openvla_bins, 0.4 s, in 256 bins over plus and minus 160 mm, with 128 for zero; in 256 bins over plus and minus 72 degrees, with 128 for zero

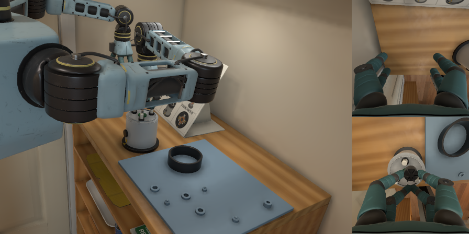R -101 -45 1021, -10 89 43, 45 43 -78, 21, tips 19 -17 130, 19 20 131, -19 6 131, -19 -4 131. L -213 -169 1244, -10 90 43, 52 42 -75, 91, tips 18 53 131, 19 -54 131, -19 -53 131, -19 53 131. Base. Camera 577, 10 -89 -44

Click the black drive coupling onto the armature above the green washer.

121 128 128 128 126 126 15 128 128 128 128 128 128 128 128 128 128 128 128 128 128 128 128 128 128 208 128 128 128 128 128 128 128 128 128 128 128 128 128 128 128
